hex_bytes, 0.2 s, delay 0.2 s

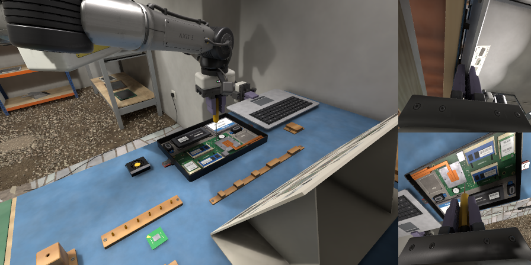R 30 267 544, 0 100 0, -92 0 -39, 16. L 219 394 877, 55 0 -83, 0 -100 0, 5. Base. Camera 406, -4 54 84, 100 7 0

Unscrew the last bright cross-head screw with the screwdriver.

80180183B7FE8016C5FFF800800800800800800FFF800800800
